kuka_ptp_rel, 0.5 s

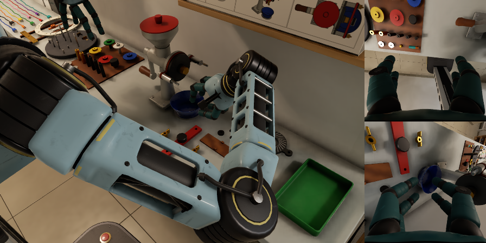R joints 26 51 -32 101 -88 73 121, 464 -163 92, 5 68 -73, 8 73 68, 25, tips 19 -21 131, 19 21 131, -19 21 131, -19 -21 131. L joints 90 65 -80 118 95 -99 142, 417 253 223, 0 0 -100, 0 -100 0, 112, tips 19 66 131, 19 -66 131, -19 -66 131, -19 66 131. Torso joints 703. Base. Camera -2 -539 595, 52 51 -69, 64 -76 -8

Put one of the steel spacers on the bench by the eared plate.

R: PTP_REL {A1 5.19, A2 -15.11, A3 7.13, A4 -28.43, A5 20.83, A6 7.11, A7 -23.74}
R: GRIP(26.5)
